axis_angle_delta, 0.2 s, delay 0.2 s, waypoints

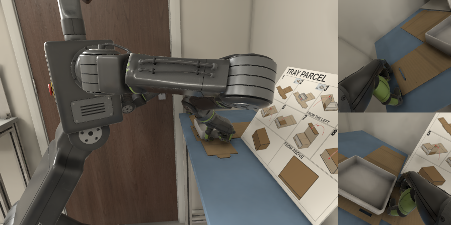R 439 -182 -1, 12 24 -96, 91 -41 1, 21, tips 16 21 106, 17 71 108, 6 44 74, -10 40 66, -21 39 60. L 561 112 -2, -8 -7 -99, -87 49 4, 29, tips 16 -17 107, 16 -78 108, 6 -44 75, -10 -41 66, -22 -39 60. Base. Camera -73 -726 354, 46 83 -30, 86 -50 -5

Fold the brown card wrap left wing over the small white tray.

right position: -0.1 -0.1 -1.1; rotation: -0.09 0.66 0.74 0.4; gripper: 2.4; thumb: 0.1 -0.2 0.4; index: -0.1 0.2 0.1; middle: 0.0 0.0 0.0; ring: 0.0 0.0 0.0; little: 0.0 0.0 -0.1
left position: -0.2 -0.4 1.3; rotation: -0.35 0.07 -0.93 0.9; gripper: 2.9; thumb: 0.0 0.0 0.0; index: 0.0 0.1 0.0; middle: 0.0 0.0 0.0; ring: 0.0 0.1 0.1; little: 0.0 0.1 -0.1
base: 0.0 0.0 0.0
